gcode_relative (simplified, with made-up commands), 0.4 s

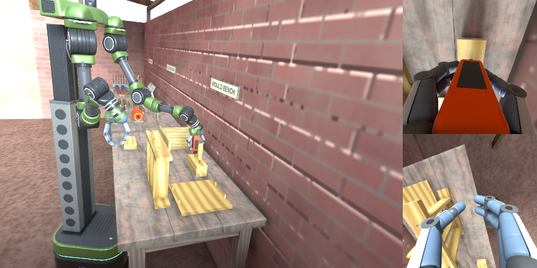R 348 -503 341, 6 -11 -99, -98 -19 -4, 16, tips 0 -17 146, 12 16 147, -12 16 147. L 660 34 140, 1 0 -100, 94 33 1, 35, tips 0 27 145, 12 -25 146, -12 -25 147. Base. Camera 720 -1508 745, -2 95 -31, 100 5 8

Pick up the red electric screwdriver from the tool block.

T1 G91 G1 X0.0 Y0.0 Z0.0 A0.0 B0.0 C0.0 S15.9
T2 G91 G1 X-6.1 Y-4.8 Z74.0 A0.1 B0.5 C-1.0 S20.8
